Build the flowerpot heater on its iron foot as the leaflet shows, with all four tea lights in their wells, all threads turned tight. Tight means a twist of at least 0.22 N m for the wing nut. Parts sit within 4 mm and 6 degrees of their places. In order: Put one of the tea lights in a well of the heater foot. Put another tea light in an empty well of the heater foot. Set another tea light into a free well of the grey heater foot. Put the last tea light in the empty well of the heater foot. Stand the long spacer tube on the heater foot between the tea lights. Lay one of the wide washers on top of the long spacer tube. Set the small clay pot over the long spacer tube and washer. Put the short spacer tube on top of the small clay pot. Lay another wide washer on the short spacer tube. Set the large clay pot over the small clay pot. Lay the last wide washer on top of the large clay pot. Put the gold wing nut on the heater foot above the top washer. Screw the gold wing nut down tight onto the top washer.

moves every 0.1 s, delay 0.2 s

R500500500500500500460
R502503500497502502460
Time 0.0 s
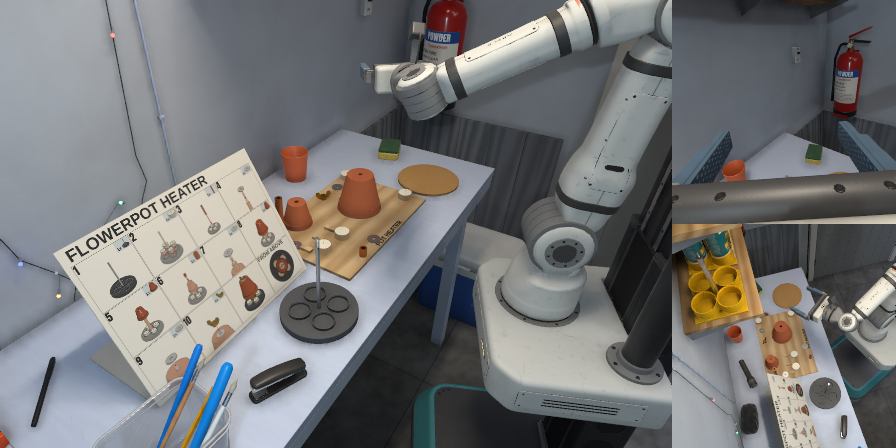C535 R528574497488511599599499513110e620532425

R505508501492506504460
R510514502486511508460
R514519502481516512460
R517523502478521515462
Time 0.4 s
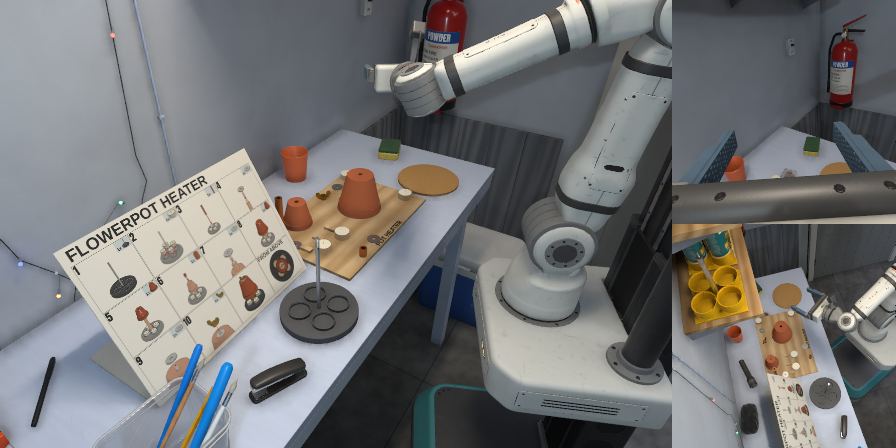C535 R529576497492517598600504507095e620532425

R517526502476525518500
R516528502476528519500
R516528501477530520500
R516527501479532519500
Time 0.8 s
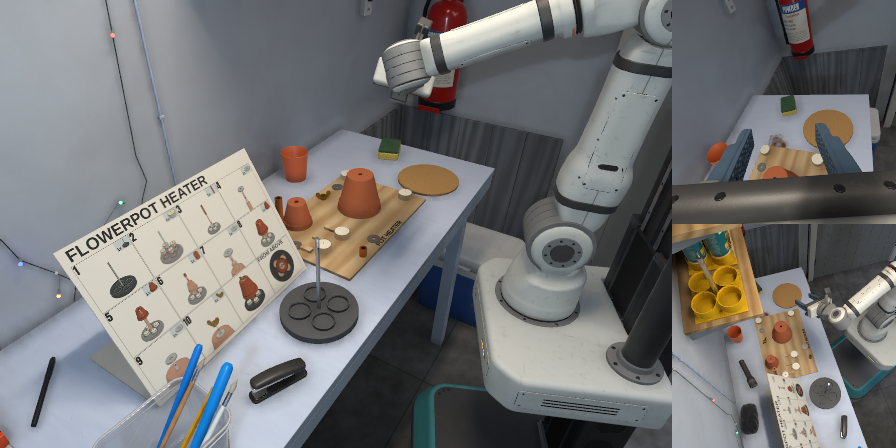C535 R536586498514548587594523473059e615531425

R514526501481533519500
R512526501483534519500
R511525500484535518500
R510524500485535517500
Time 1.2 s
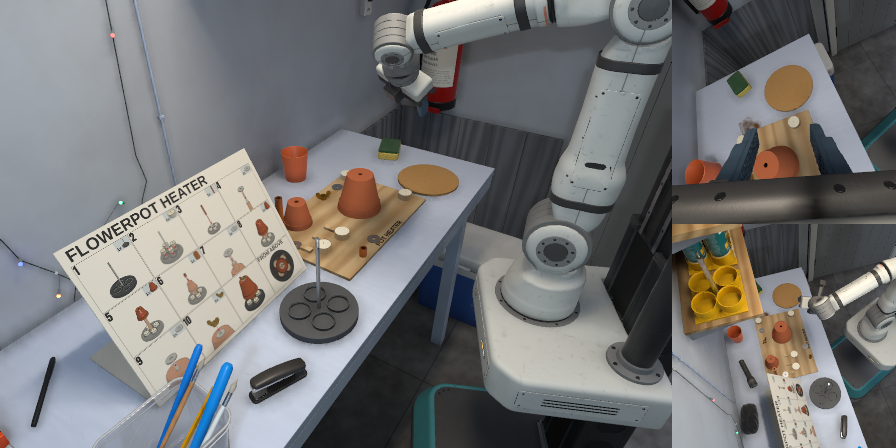C535 R542597499530576558563530428052e608531426

R509524501487536516500
R508524502488537515500
R506523503488538515500
R505522503489538514500
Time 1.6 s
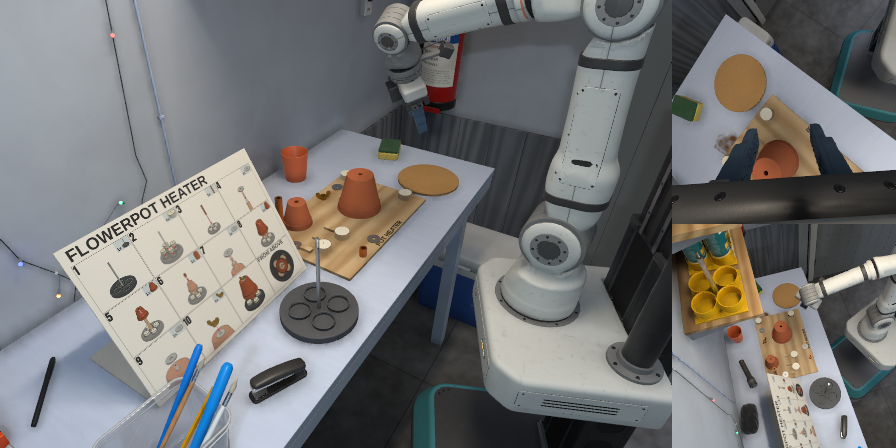C535 R546607499531592524513521403052e601531430

R504522504490539512500
R504522504490539511500
R502522506490539511500
R502521506491539510500
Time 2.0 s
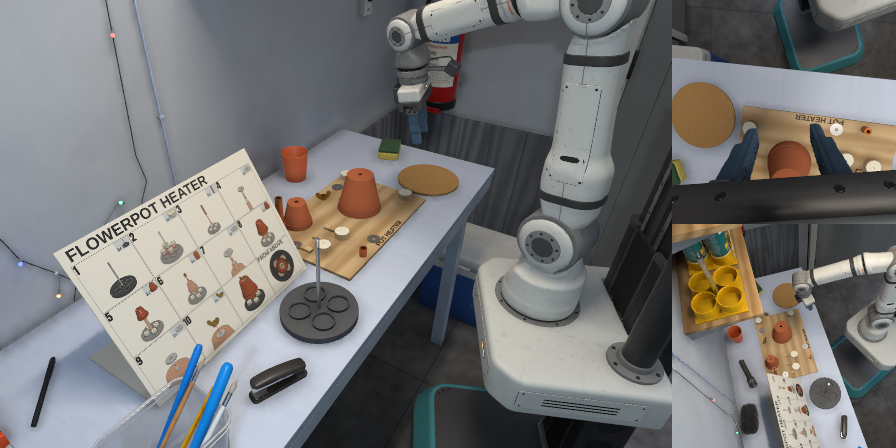C535 R548616501518598495457503410052e597531436

R502521507491540509500
R501521508491540508500
R500521509490540508500
R499521510490540507500
